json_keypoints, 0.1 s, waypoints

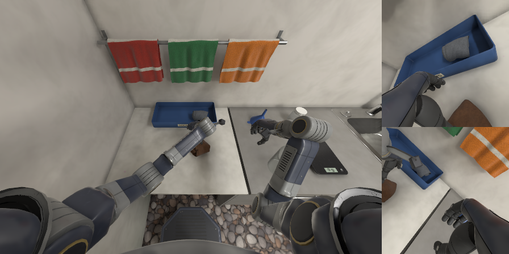R 435 -305 490, 0 0 -100, 99 14 0, 43, tips 15 18 124, 21 75 125, 4 76 125, -13 76 122, -28 78 109. L 547 -40 348, -3 -1 -100, -93 -36 3, 96, tips 15 11 123, 21 -104 125, 4 -105 125, -13 -105 121, -28 -102 103. Base. Head 0 52. Camera 109 -1 984, 62 0 -79, 0 -100 0
{"right": {"points": [435.4, -305.5, 609.6, 403.9, -309.8, 489.8, 465.9, -301.1, 489.5], "thumb": [15.3, 17.9, 124.4], "index": [20.9, 75.3, 125.2], "middle": [3.9, 75.6, 125.1], "ring": [-12.8, 75.6, 121.9], "little": [-27.7, 77.7, 109.3]}, "left": {"points": [550.1, -39.3, 467.8, 492.8, -61.3, 349.6, 600.9, -19.4, 346.2], "thumb": [14.8, 11.4, 123.2], "index": [21.0, -104.4, 124.7], "middle": [3.8, -104.9, 125.3], "ring": [-12.7, -105.4, 121.2], "little": [-27.6, -102.3, 103.4]}, "base": [0.0, 0.0, 0.000], "head": [0.001, 0.906]}

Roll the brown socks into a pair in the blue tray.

{"right": {"points": [435.8, -305.2, 609.6, 404.4, -309.6, 489.7, 466.2, -300.9, 489.5], "thumb": [15.4, 17.9, 124.4], "ring": [-12.8, 75.7, 121.9], "little": [-27.6, 77.5, 109.3]}, "left": {"points": [546.5, -40.1, 471.9, 489.3, -62.0, 353.5, 597.4, -20.0, 350.4], "thumb": [14.8, 11.6, 123.5], "index": [21.0, -104.7, 124.7], "middle": [3.9, -105.1, 125.2], "ring": [-12.6, -105.7, 121.1], "little": [-27.8, -103.9, 102.9]}, "base": [-0.2, -0.2, 0.000], "head": [0.006, 0.904]}
